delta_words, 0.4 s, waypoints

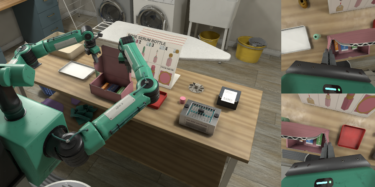R -73 847 1214, 2 99 16, 99 0 -11, 2. L -295 847 1327, 11 99 11, 68 0 -74, 2. Base. Camera 1045, 0 65 76, 100 1 0

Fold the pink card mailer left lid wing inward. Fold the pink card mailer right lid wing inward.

R left 20 down 8 near 9 tipaway 6 cw 16 tipright 1 close 2 L right 5 down 7 near 21 tipaway 5 ccw 16 tipright 4 close 2 B500500500
